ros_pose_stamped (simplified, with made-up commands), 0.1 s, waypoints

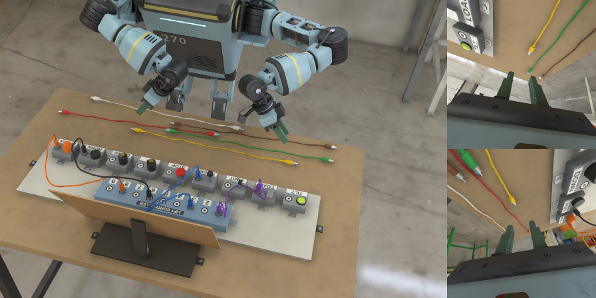R 450 -53 134, -1 -57 -82, 99 -12 7, 32. L 452 436 140, 0 59 -81, -99 -14 -10, 32. Base. Camera 1641 486 1234, -69 -15 -71, -25 97 4
right_pose: {position: {x: 0.4504, y: -0.0535, z: 0.1339}, orientation: {x: 0.720, y: 0.626, z: -0.200, w: 0.224}}
right_gripper: {position: 0.0325}
left_pose: {position: {x: 0.4520, y: 0.4355, z: 0.1399}, orientation: {x: -0.727, y: 0.614, z: 0.199, w: 0.235}}
left_gripper: {position: 0.0324}
base: {forward: 0.0000, left: 0.0000, turn_left: 0.000}

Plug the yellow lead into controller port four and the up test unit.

right_pose: {position: {x: 0.4351, y: -0.0746, z: 0.0947}, orientation: {x: 0.665, y: 0.637, z: -0.278, w: 0.275}}
left_pose: {position: {x: 0.4421, y: 0.4558, z: 0.0969}, orientation: {x: -0.662, y: 0.637, z: 0.279, w: 0.281}}
base: {forward: 0.0006, left: 0.0002, turn_left: 0.000}
